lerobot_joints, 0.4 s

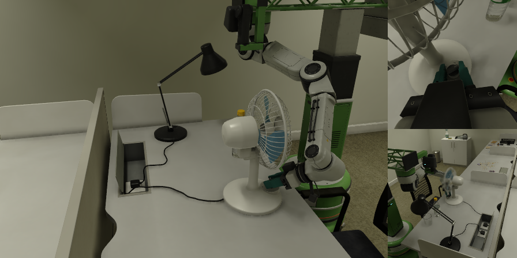R joints -112 85 125 56 20 83 -55, 413 479 806, 57 -59 -57, -72 -69 0, 32. Torso joints 397. Camera 856 1382 1473, -16 -89 -42, -98 19 -2
{"j1.pos": -112.5, "j2.pos": 84.7, "j3.pos": 125.1, "j4.pos": 56.3, "j5.pos": 20.4, "j6.pos": 83.4, "j7.pos": -55.5, "grip.pos": 34, "t1.pos": 397.2}

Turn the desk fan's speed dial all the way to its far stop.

{"j1.pos": -107.9, "j2.pos": 83.0, "j3.pos": 124.2, "j4.pos": 49.8, "j5.pos": 24.0, "j6.pos": 90.9, "j7.pos": -51.6, "grip.pos": 29, "t1.pos": 397.2}
